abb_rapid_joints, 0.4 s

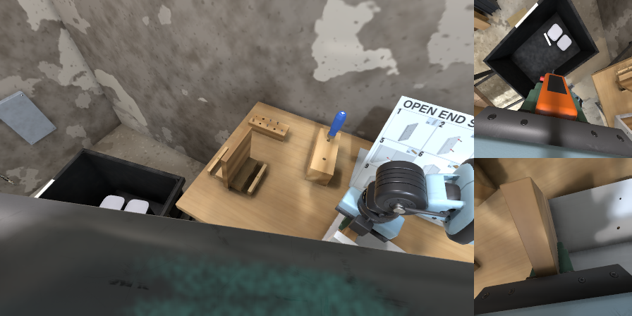R joints 82 56 -101 127 -113 77 -72, 312 -236 95, 0 -1 -100, -55 -83 0, 18. L joints 113 99 -75 121 103 -115 53, 247 502 383, 0 1 -100, 49 -87 -1, 42. Torso joints 510. Base. Head 9 53. Camera 93 11 627, 59 9 -80, 15 -99 0
T_ROB_R: MoveAbsJ [82.2,56.5,-100.7,127.5,-113.3,76.8,-71.9], vmax, fine, tool0;
T_ROB_R: g_MoveTo 17.9;
T_ROB_L: MoveAbsJ [112.8,99.1,-75.3,120.5,102.7,-115.5,53.1], vmax, fine, tool0;
T_ROB_L: g_MoveTo 41.8;
Set_torso [510.4];
Set_base [0.0,0.0,0.0];
Set_head [8.5,53.2];

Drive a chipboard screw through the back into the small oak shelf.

T_ROB_R: MoveAbsJ [82.1,56.4,-100.7,127.9,-113.8,77.0,-71.3], vmax, fine, tool0;
T_ROB_R: g_MoveTo 43.8;
T_ROB_L: MoveAbsJ [113.2,99.2,-74.8,120.6,103.0,-115.9,53.1], vmax, fine, tool0;
T_ROB_L: g_MoveTo 31.8;
Set_torso [509.5];
Set_base [0.2,0.1,0.0];
